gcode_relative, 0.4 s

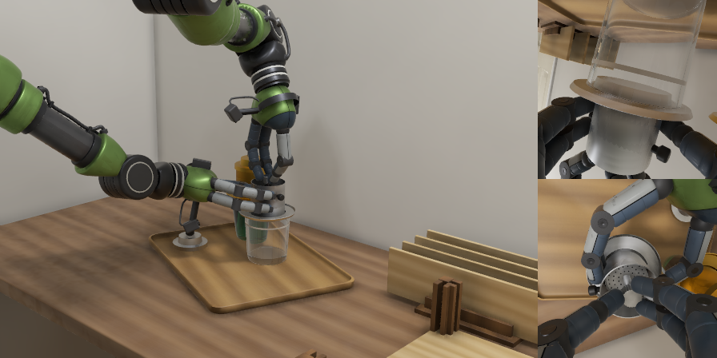R 600 -22 159, 4 10 -99, 29 95 11, 7, tips 0 -11 145, 12 12 146, -12 14 146. L 599 -14 115, 60 -78 -19, 77 63 -15, 53, tips 0 34 145, 12 -34 147, -12 -37 147. Base. Camera -383 -857 532, 73 62 -28, 65 -76 1

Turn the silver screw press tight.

T1 G91 G1 X-0.6 Y2.4 Z-0.4 A-0.3 B0.1 C-47.5 S0.0
T2 G91 G1 X0.0 Y0.0 Z0.0 A0.0 B0.0 C0.0 S37.9
